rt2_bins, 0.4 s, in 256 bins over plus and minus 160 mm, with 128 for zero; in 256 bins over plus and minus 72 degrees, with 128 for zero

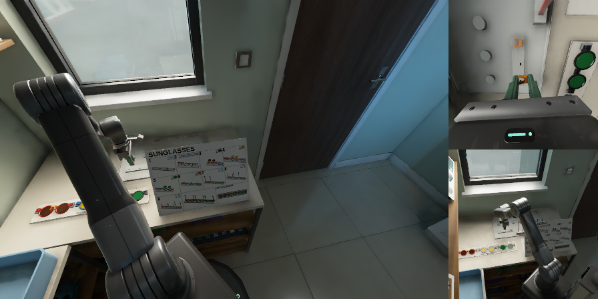R 645 -167 83, 1 0 -100, -88 48 0, 19. Base. Head -46 45. Camera -111 -60 777, 49 -51 -71, -72 -69 0

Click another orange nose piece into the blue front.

0 122 170 130 128 128 197 255 128 128 128 128 128
